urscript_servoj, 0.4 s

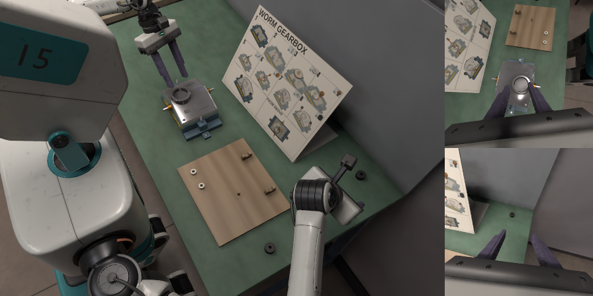R joints 86 59 -74 110 -115 73 44, 590 -264 157, 64 8 -76, 13 -99 0, 71. L joints 110 83 -95 114 -66 85 -39, 392 309 144, 11 -39 -91, -95 -32 2, 50. Torso joints 339. Base. Camera 161 -445 936, 25 48 -84, 88 -48 -2
servoj([1.5040, 1.0362, -1.2871, 1.9189, -2.0035, 1.2785, 0.7747]) # right
rq_move(113) # right
servoj([1.9212, 1.4508, -1.6560, 1.9889, -1.1443, 1.4770, -0.6724]) # left
rq_move(155) # left
set_torso([0.339])
set_base([0.000, 0.000, 0.0000])

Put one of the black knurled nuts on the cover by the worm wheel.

servoj([1.5056, 0.7560, -1.3587, 1.5281, -2.0200, 1.2289, 0.6885]) # right
rq_move(155) # right
servoj([2.0447, 1.3406, -1.7493, 1.9508, -1.2686, 1.6425, -0.4189]) # left
rq_move(170) # left
set_torso([0.338])
